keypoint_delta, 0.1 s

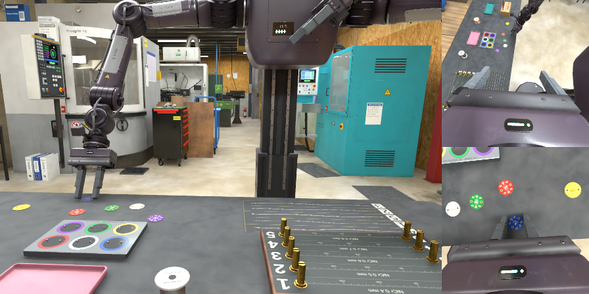R -349 261 696, -2 87 -50, -100 0 3, 35. L 202 -151 749, -73 68 -2, -1 1 100, 110. Camera 277, 0 19 98, 100 -1 0

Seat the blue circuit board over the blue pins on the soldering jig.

R501484498495501499504501500 L499500500501500499501500499
